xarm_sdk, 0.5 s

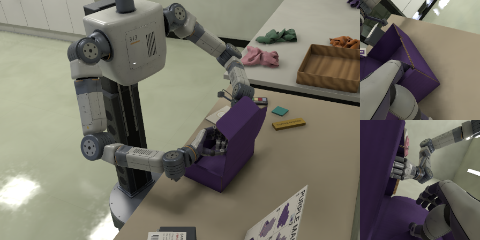R 556 -31 149, 58 78 -23, -75 63 23, 39, tips 15 20 124, 21 74 125, 4 74 125, -13 75 121, -27 77 109. L 453 115 11, 8 -3 -100, -4 100 -3, 96, tips 15 14 122, 21 -105 124, 3 -116 123, -13 -107 121, -28 -103 103. Base. Camera 1185 -813 964, -60 56 -57, 71 70 -7
right.set_servo_cartesian([555.8, -30.7, 149.2, 135.0, 70.9, -173.4])
right.set_gripper_position(346)
right.move_thumb(15.2, 19.9, 124.0)
right.move_index(20.8, 73.9, 125.2)
right.move_middle(4.2, 74.1, 125.4)
right.move_ring(-12.6, 74.7, 121.4)
right.move_little(-27.0, 76.6, 109.3)
left.set_servo_cartesian([453.4, 115.3, 11.5, -178.1, 4.3, -177.6])
left.set_gripper_position(850)
left.move_thumb(15.1, 14.4, 122.1)
left.move_index(21.0, -104.9, 124.4)
left.move_middle(2.5, -116.1, 123.5)
left.move_ring(-12.9, -107.0, 121.3)
left.move_little(-27.9, -103.0, 103.0)
base.move(0.0, 0.0, 0.0)

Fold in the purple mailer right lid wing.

right.set_servo_cartesian([558.0, -30.6, 147.8, 135.0, 70.7, -173.3])
right.set_gripper_position(382)
right.move_thumb(14.1, 16.1, 125.0)
right.move_index(20.8, 74.0, 125.1)
right.move_ring(-12.6, 74.8, 121.3)
right.move_little(-27.1, 76.1, 109.3)
left.set_servo_cartesian([451.4, 118.7, -2.2, -180.7, 3.5, -178.0])
left.set_gripper_position(777)
left.move_thumb(15.1, 7.7, 123.8)
left.move_index(21.9, -105.4, 124.2)
left.move_middle(5.8, -89.5, 126.4)
left.move_ring(-12.8, -106.5, 121.7)
left.move_little(-27.9, -104.0, 102.4)
